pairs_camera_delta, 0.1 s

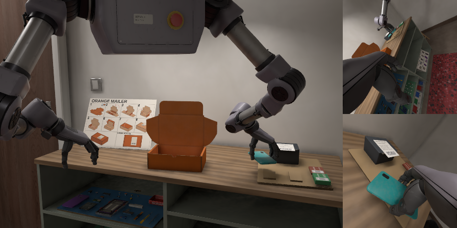R 383 180 1392, 0 97 23, 99 -3 13, 67, tips 15 7 125, 24 89 126, 5 89 125, -15 89 121, -36 84 109. L -310 166 1119, 1 94 34, -91 15 -38, 80, tips 14 0 124, 25 -94 126, 5 -94 125, -15 -94 122, -37 -91 108. Base. Camera 498, -1 -99 -17

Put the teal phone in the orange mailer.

R: position x=-49 y=-9 z=+15 rotation rx=+0.8 ry=-8.5 rz=-0.7 grip=-15 thumb thumb_x=+1 thumb_y=+21 thumb_z=-1 index index_x=-1 index_y=-12 index_z=+0 middle middle_x=+0 middle_y=-6 middle_z=-1 ring ring_x=+0 ring_y=-4 ring_z=+0 little little_x=+0 little_y=+0 little_z=+0 | L: rotation rx=+0.0 ry=+0.0 rz=-0.1 thumb thumb_x=+0 thumb_y=-1 thumb_z=+0 index index_x=+0 index_y=+0 index_z=+0 middle middle_x=+0 middle_y=+0 middle_z=+0 ring ring_x=+0 ring_y=+0 ring_z=+0 little little_x=+0 little_y=-3 little_z=-1
